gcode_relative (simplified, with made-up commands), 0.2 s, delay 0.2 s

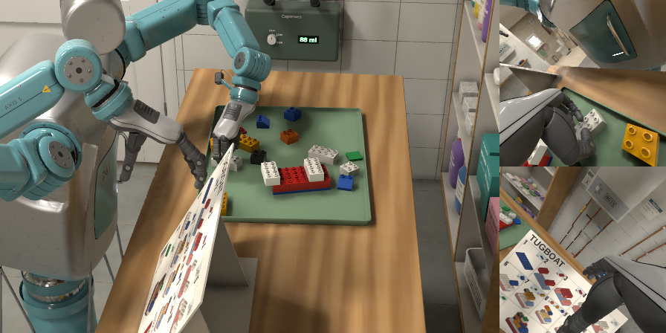R 370 -392 320, 0 0 -100, 100 0 0, 96, tips 15 -12 123, 21 106 124, 4 106 125. L 403 129 22, 0 0 -100, 33 94 0, 7, tips 18 -31 106, 18 -63 108, 7 -43 67. Base. Camera 620 -1457 1036, -9 84 -54, 100 10 -1

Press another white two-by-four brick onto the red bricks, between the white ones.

T2 G91 G1 X24.0 Y-12.4 Z20.9 A0.0 B0.0 C4.8 S5.4
